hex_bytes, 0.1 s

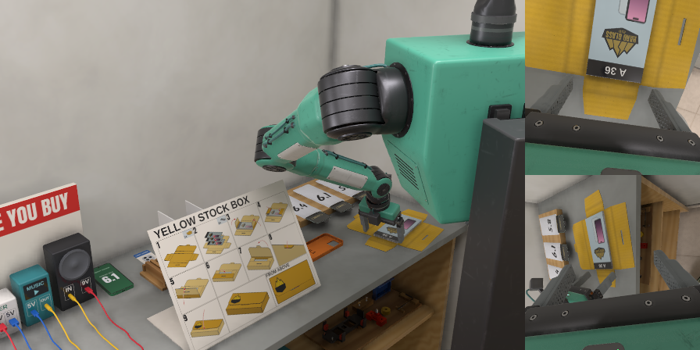R 537 764 1549, -23 74 63, 63 61 -48, 110. L 357 892 1617, 22 93 29, 79 0 -61, 105. Base. Camera 926, 0 40 92, 100 1 0

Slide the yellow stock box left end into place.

8008008008008008000007EF7F58397FE72B801119800800800
